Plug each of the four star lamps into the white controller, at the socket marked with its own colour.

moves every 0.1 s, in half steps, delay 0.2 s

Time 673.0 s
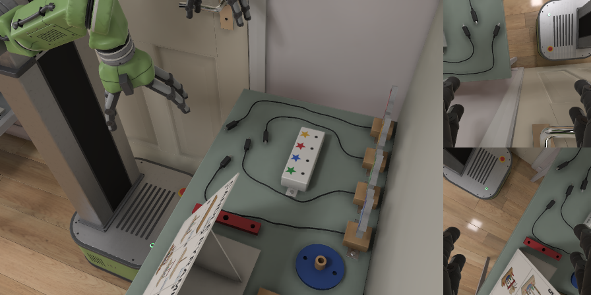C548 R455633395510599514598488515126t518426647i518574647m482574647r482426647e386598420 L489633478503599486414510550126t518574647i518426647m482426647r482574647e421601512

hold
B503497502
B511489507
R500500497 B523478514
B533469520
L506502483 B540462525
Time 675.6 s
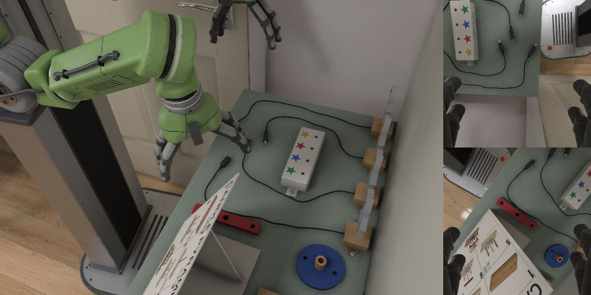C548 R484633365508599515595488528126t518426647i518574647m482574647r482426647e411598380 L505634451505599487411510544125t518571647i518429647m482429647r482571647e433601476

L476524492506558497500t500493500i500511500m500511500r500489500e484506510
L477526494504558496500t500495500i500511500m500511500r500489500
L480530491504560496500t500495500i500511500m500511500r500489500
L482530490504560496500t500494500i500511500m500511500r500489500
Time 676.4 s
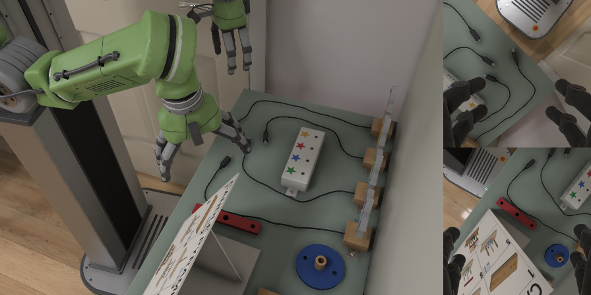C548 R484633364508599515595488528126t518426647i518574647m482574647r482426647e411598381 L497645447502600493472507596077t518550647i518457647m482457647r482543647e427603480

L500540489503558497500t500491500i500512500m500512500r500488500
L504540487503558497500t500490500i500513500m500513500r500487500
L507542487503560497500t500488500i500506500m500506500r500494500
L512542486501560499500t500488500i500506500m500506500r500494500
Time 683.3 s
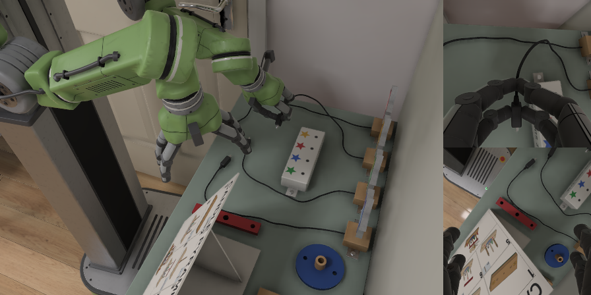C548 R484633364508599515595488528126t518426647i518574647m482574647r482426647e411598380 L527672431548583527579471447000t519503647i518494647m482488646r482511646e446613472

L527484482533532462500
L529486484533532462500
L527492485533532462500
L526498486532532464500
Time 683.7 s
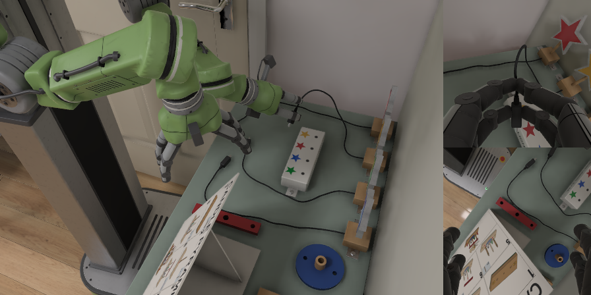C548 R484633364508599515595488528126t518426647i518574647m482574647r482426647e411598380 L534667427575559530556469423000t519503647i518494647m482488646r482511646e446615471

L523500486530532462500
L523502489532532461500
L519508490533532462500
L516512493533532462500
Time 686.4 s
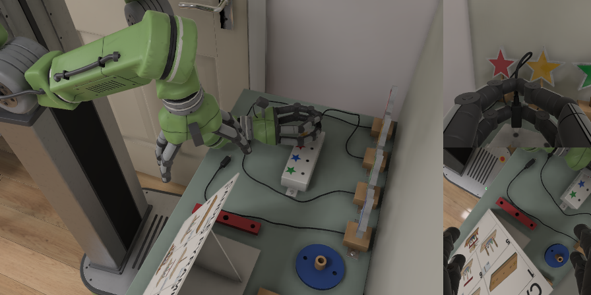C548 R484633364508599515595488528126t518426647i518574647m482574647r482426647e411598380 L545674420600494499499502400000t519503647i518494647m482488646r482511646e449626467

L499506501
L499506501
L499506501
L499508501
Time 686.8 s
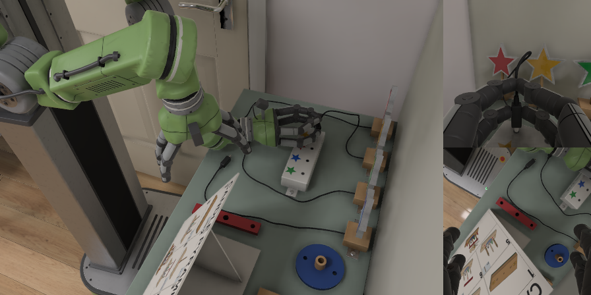C548 R484633364508599515595488528126t518426647i518574647m482574647r482426647e411598380 L545675420600494499499501400000t519503647i518494647m482488646r482511646e450626466

L499508501
L499508501
L499510501
hold
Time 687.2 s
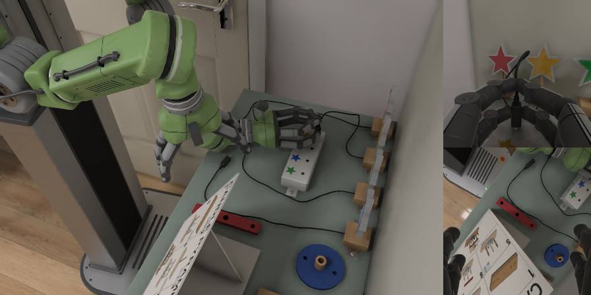C548 R484633364508599515595488528126t518426647i518574647m482574647r482426647e411598380 L545676420600494499499501400000t519503647i518494647m482488646r482511646e450626465

hold
hold
L499508501
L499510501
hold
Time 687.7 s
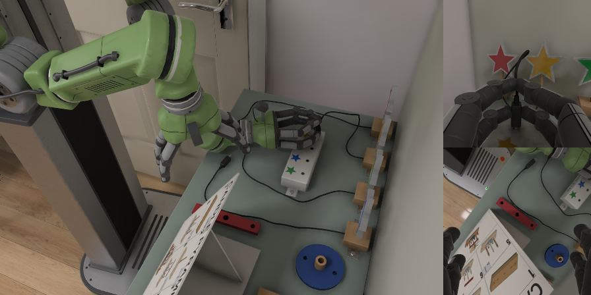C548 R484633364508599515595488528126t518426647i518574647m482574647r482426647e411598380 L545677420600494499499501400000t519503647i518494647m482488646r482511646e451626464

L499510501
L500510503
L500510503
hold
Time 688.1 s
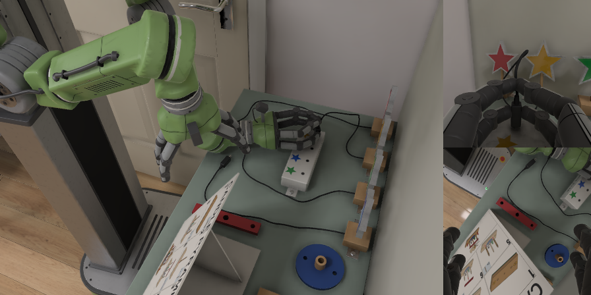C548 R484633364508599515595488528126t518426647i518574647m482574647r482426647e411598380 L545678420600494499499501400000t519503647i518494647m482488646r482511646e451626464

L499510501
hold
hold
L500500500
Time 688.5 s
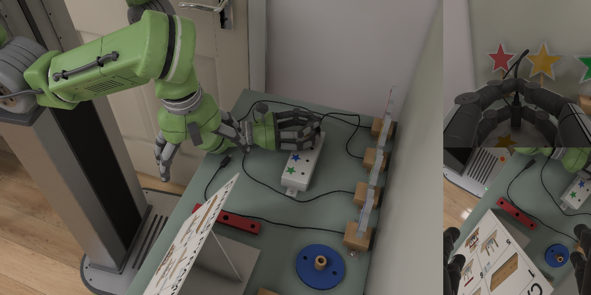C548 R484633364508599515595488528126t518426647i518574647m482574647r482426647e411598380 L545678420600493499499501400000t519503647i518494647m482488646r482511646e452626463

L500498503
L500498503
L499496501
hold
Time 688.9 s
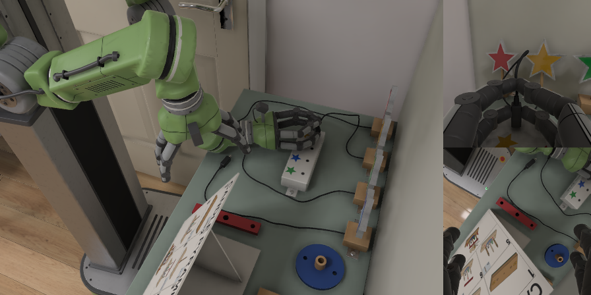C548 R484633364508599515595488528126t518426647i518574647m482574647r482426647e411598380 L545678420600494499499502400000t519503647i518494647m482488646r482511646e451626464

hold
Lt500473483m500535478r500465478
Lt500483488i500527482m500526485r500474485
Lt500502497i500505495m500507496r500493496
Lt500516499i500488499m500493500r500508500
Lt500516501i500485501m500491501r500510501
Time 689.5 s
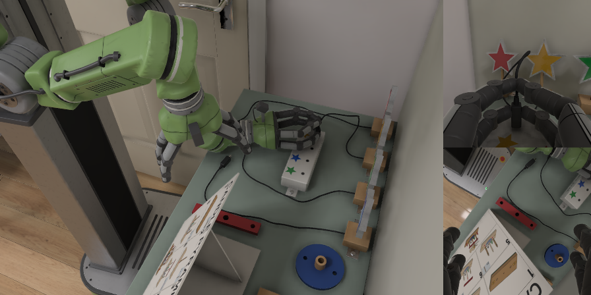C548 R484633364508599515595488528126t518426647i518574647m482574647r482426647e411598380 L545678420600494499499502400000t519504646i518494647m482488646r482511646e451626464

Lm500491501r500510501
Li500493501m500495501r500505501
Lm500499500r500501500
L496500501
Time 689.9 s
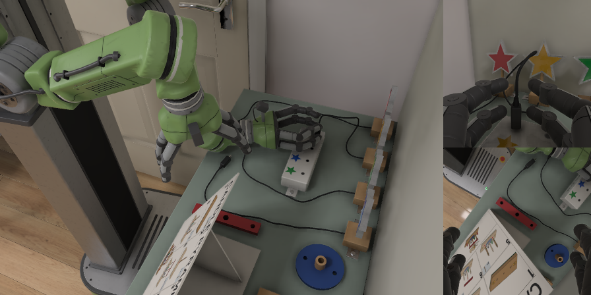C548 R484633364508599515595488528126t518426647i518574647m482574647r482426647e411598380 L545677420600494499499501400023t519520647i518481647m482479646r482521646e451626465

L483500503500498500500
L465496504499494501500
L452492505496476504500
L445492506494456508500
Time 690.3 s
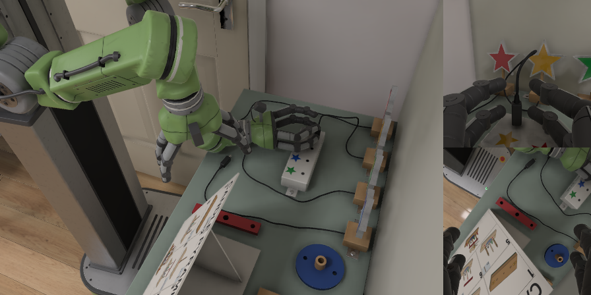C548 R484633364508599515595488528126t518426647i518574647m482574647r482426647e411598380 L543678420600495500500501400025t519521647i518480647m482479646r482521646e450626465

L448494506493448515500
L452496508493446521500
L456494512490448527500
L457492516487450529500
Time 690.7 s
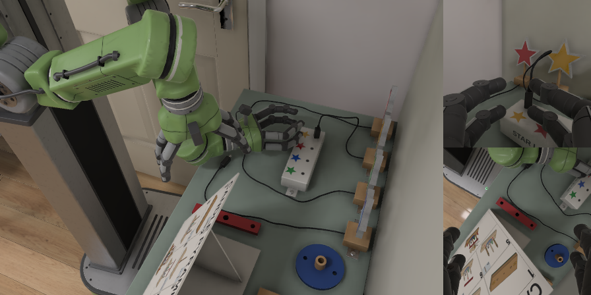C548 R484633364508599515595488528126t518426647i518574647m482574647r482426647e411598380 L532677423596503529529498404025t519521647i518480647m482479646r482521646e450625460

L459494520485454534500
L459494523485456537500
L459494526481460541500
L460496528477466542500
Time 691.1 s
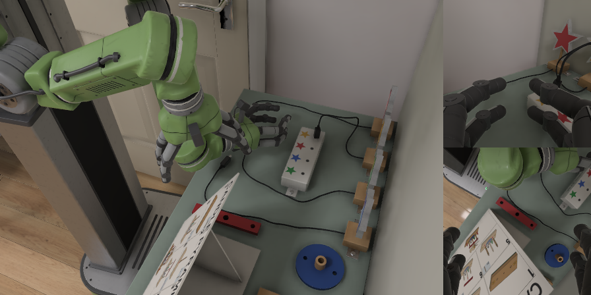C548 R484633364508599515595488528126t518426647i518574647m482574647r482426647e411598380 L522676427578526557559501419025t519521647i518480647m482479646r482521646e451621454

L463498530474472542500
L464498532472476543500
L465500533468482545500
L468504533464488543500
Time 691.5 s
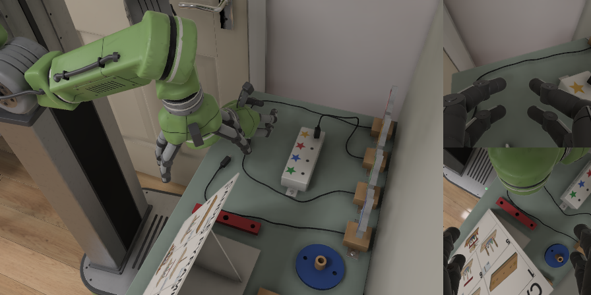C548 R484633364508599515595488528126t518426647i518574647m482574647r482426647e411598380 L514677432551557564574509433025t519521647i518480647m482479646r482521646e451618458

L470506532462494542500
L471506531461498537500
L475508529458504535500
L477512528457508533500
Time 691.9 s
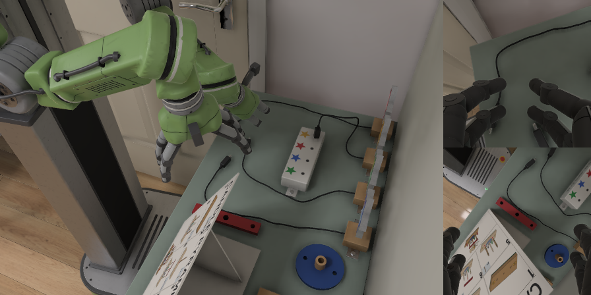C548 R484633364508599515595488528126t518426647i518574647m482574647r482426647e411598380 L506678438525584548575515435025t519521647i518480647m482479646r482521646e447616469

L480514525454512530500
L483516519453514526500
L486516517460514519500
L487518512470514512500
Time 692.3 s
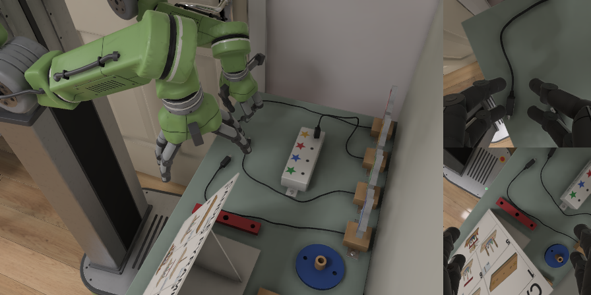C548 R484633364508599515595488528126t518426647i518574647m482574647r482426647e411598380 L501681443505598517567509426025t519521647i518480647m482479646r482521646e438616478

L491514506483508505500
L496510501
hold
L499502501
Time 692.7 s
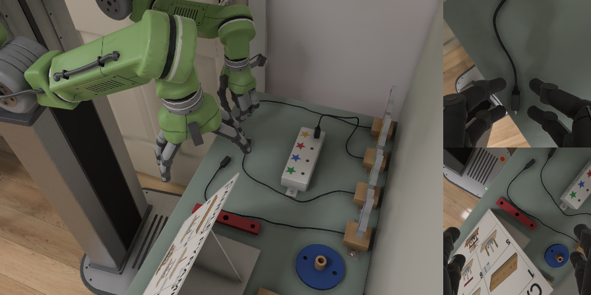C548 R484633364508599515595488528126t518426647i518574647m482574647r482426647e411598380 L499684444498600499561500421025t519521647i518480647m482479646r482521646e432616480

hold
hold
L499510501500502500500
L500522503
L500528503
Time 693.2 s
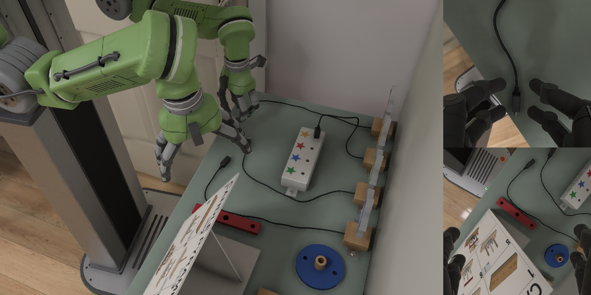C548 R484633364508599515595488528126t518426647i518574647m482574647r482426647e411598380 L499685445498600499561500421025t519521647i518480647m482479646r482521646e431616480

L500528500
L500522500
L499514501
hold
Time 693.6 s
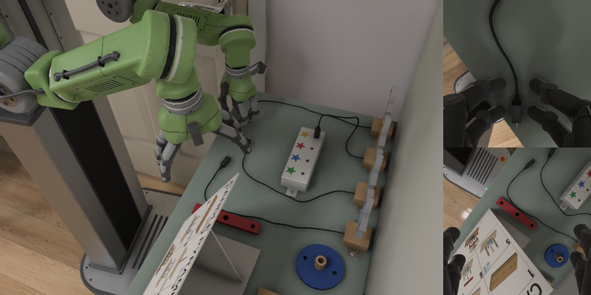C548 R484633364508599515595488528126t518426647i518574647m482574647r482426647e411598380 L499691445498600499560500420025t519521647i518480647m482479646r482521646e432618479

hold
hold
Lt500494500i500505500m500505500r500495500
hold
Lt500494500i500505500
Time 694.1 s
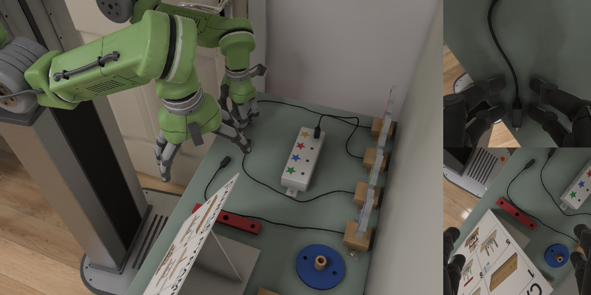C548 R484633364508599515595488528126t518426647i518574647m482574647r482426647e411598380 L499692445498600499560500420023t519520647i518480647m482480646r482520646e432618479

Lt500494500i500505500m500505500r500495500
Lt500494500i500505500r500495500
Lt500494500i500505500m500505500r500495500
Lt500494500i500506500m500505500r500495500
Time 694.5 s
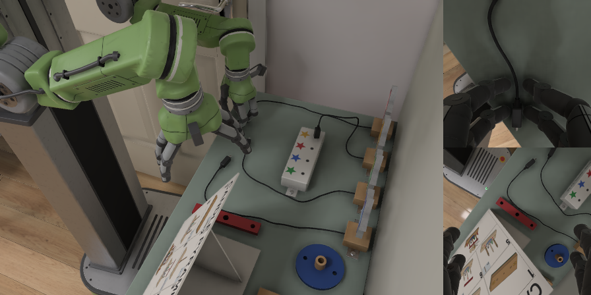C548 R484633364508599515595488528126t518426647i518574647m482574647r482426647e411598380 L499692445498600499560500420008t519511647i518487647m482486647r482514647e432618479

Lt500495500i500506500m500500499r500500499
Lt500494500i500506500m500499500r500500499
Lt500494499i500507499
Li500508499
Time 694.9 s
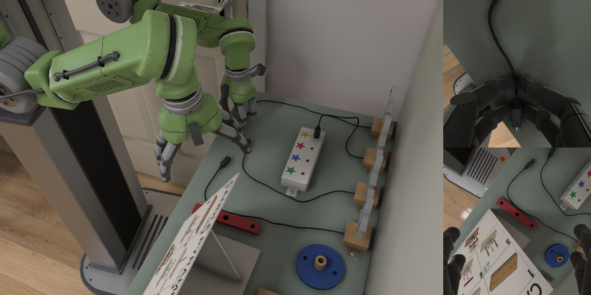C548 R484633364508599515595488528126t518426647i518574647m482574647r482426647e411598380 L499692445498600499560500420000t519506647i518491647m482486647r482513647e432618479

L500502500500502500500i500505498m500503499r500499500
Lt500486493i500519491m500517493r500485494
Lt500476486i500532480m500530484r500471485
Lt500471481i500540471m500537477r500464477
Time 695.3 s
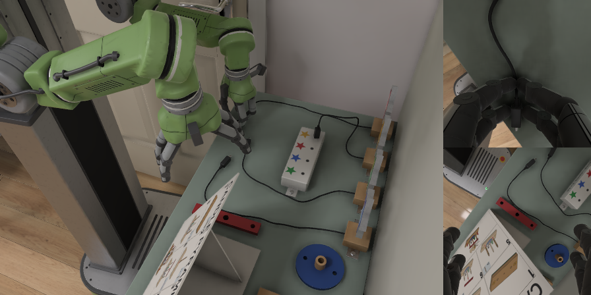C548 R484633364508599515595488528126t518426647i518574647m482574647r482426647e411598380 L499692445499600499560500420000t519505648i518491648m482487646r482513646e432618479

hold
L499492499i500538473m500535478
L501476499r500465478
L509456492503504489500
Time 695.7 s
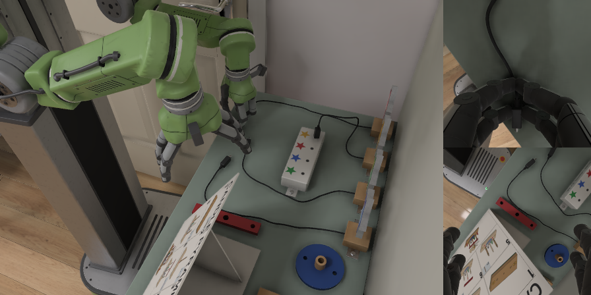C548 R484633364508599515595488528126t518426647i518574647m482574647r482426647e411598380 L499692445498600499559500420000t519502647i518493647m482489646r482511646e432618479

L519442482510510470500
L525438474514514456500
L532444469516514451500
L536452465515516449500
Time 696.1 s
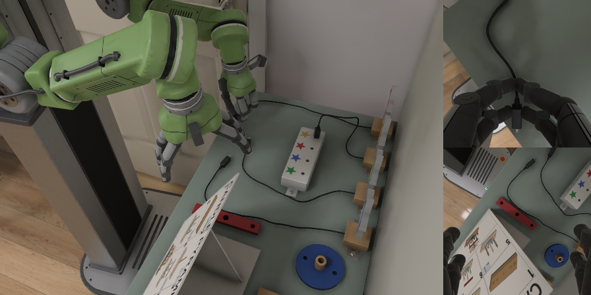C548 R484633364508599515595488528126t518426647i518574647m482574647r482426647e411598380 L502682442512599504555496417000t519502647i518493647m482489646r482511646e431617481

L542460460515516449500
L547466457515516449500
L550470454517516448500
L550474454517518448500
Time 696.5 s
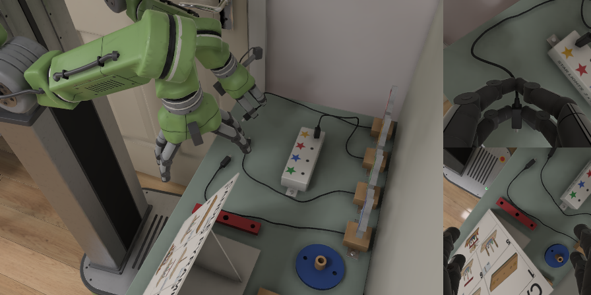C548 R484633364508599515595488528126t518426647i518574647m482574647r482426647e411598380 L512672435548587511543488410000t519502647i518493647m482489646r482511646e432616487

L550480454515518449500
L552486456515516449500
L550490457517516448500
L549496458517516448500
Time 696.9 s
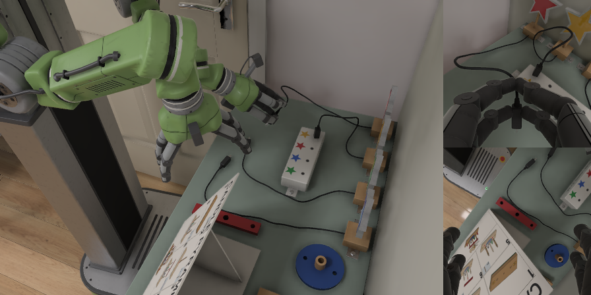C548 R484633364508599515595488528126t518426647i518574647m482574647r482426647e411598380 L524667425577562512526486405000t519502647i518493647m482489646r482511646e438619485

L543502461516516451500
L539508465516518451500
L534512472517518448500
L527518479514516454500
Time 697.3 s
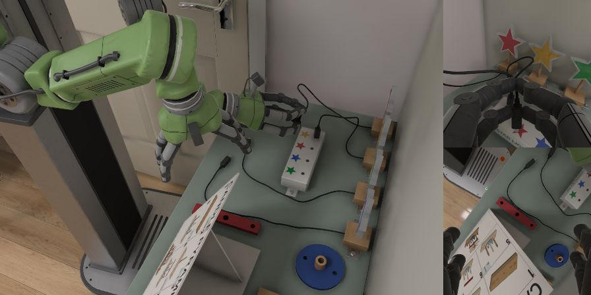C548 R484633364508599515595488528126t518426647i518574647m482574647r482426647e411598381 L534665416595529508511491401000t519502647i518493647m482489646r482511646e442624478

L522524482511512465500
L516522488507508479500
L507514496
L501508501
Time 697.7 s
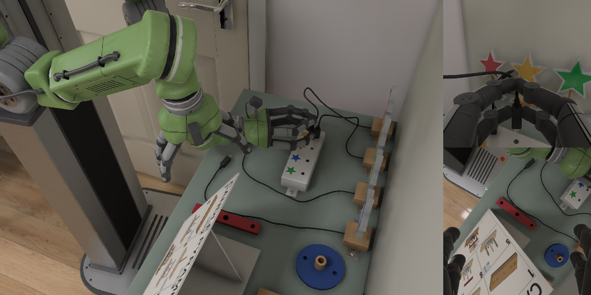C548 R484633364508599515595488528126t518426647i518574647m482574647r482426647e411598380 L540669411600499499499499400000t519502647i518493647m482489646r482511646e446627470

hold
hold
hold
L499498501
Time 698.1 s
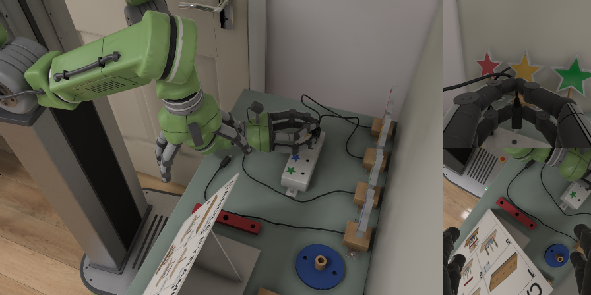C548 R484633364508599515595488528126t518426647i518574647m482574647r482426647e411598380 L541670411600498498498500400000t519502647i518493647m482489646r482511646e448628467

hold
hold
hold
hold
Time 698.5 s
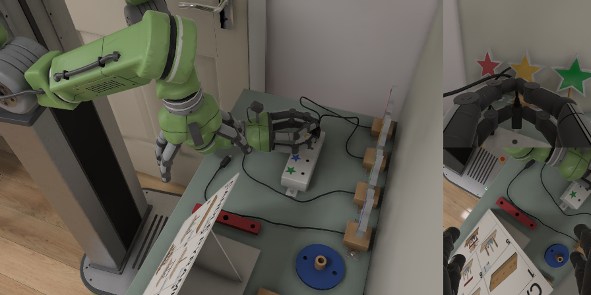C548 R484633364508599515595488528126t518426647i518574647m482574647r482426647e411598380 L541670411600498498498500400000t519502647i518493647m482489646r482511646e448628467

hold
hold
hold
hold
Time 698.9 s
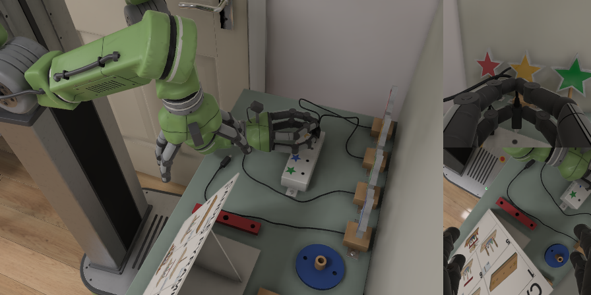C548 R484633364508599515595488528126t518426647i518574647m482574647r482426647e411598380 L541670411600498498498500400000t519502647i518493647m482489646r482511646e448628467

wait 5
L499504501
L500510503500500497500
L500516503
L500518503
L500516503
L499512501
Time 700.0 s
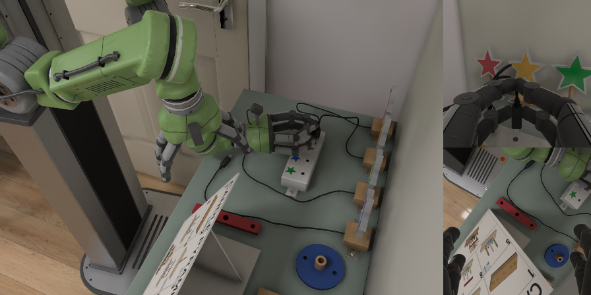C548 R484633364508599515595488528126t518426647i518574647m482574647r482426647e411598380 L541672411600497498498500400000t519502647i518493647m482489646r482511646e448628466

L499508501
L499504501
L499504501
L499506501
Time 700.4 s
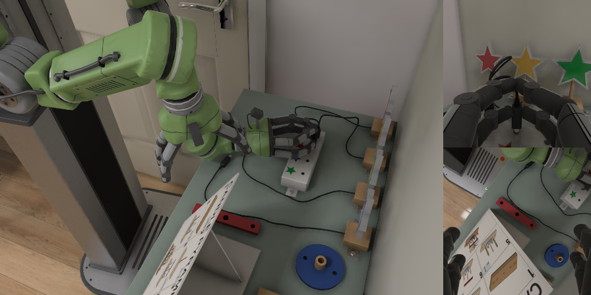C548 R484633364508599515595488528126t518426647i518574647m482574647r482426647e411598380 L541675411600496498498500400000t519502647i518493647m482489646r482511646e449628464

L499508501
L499508501
L499508501
L500508503
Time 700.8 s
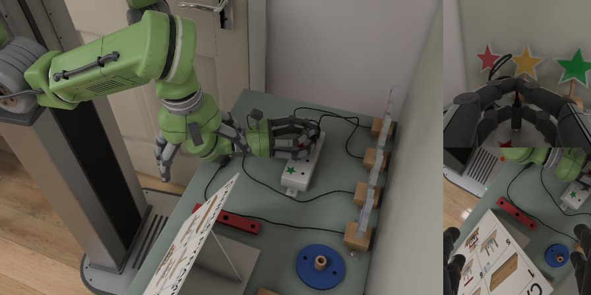C548 R484633364508599515595488528126t518426647i518574647m482574647r482426647e411598381 L541676411600496498498500400000t519502647i518493647m482489646r482511646e450628463

L500508503
L500510503
hold
L500506503501500501500
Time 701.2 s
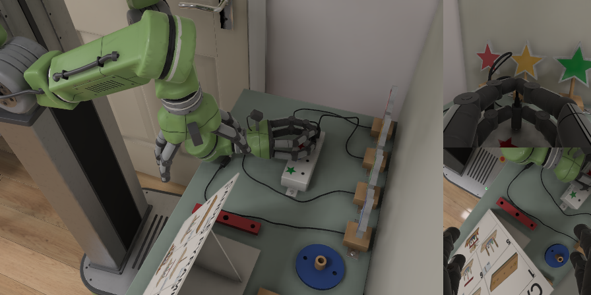C548 R484633364508599515595488528126t518426647i518574647m482574647r482426647e411598381 L541676411600496498498500400000t519502647i518493647m482489646r482511646e450628463

hold
hold
L499500501
L499498501
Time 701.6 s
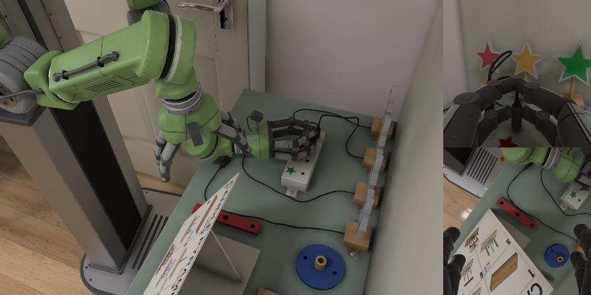C548 R484633364508599515595488528126t518426647i518574647m482574647r482426647e411598380 L541677411600496498498500400000t519502647i518493647m482489646r482511646e450628462

hold
L500496500
hold
hold
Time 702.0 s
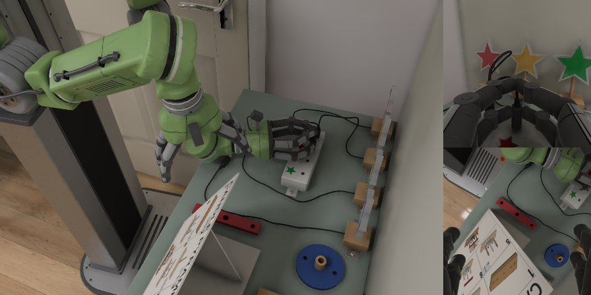C548 R484633364508599515595488528126t518426647i518574647m482574647r482426647e411598380 L541677411600497498498500400000t519502647i518493647m482489646r482511646e450628463

L499500501
L499504501
L499508501
L499510501
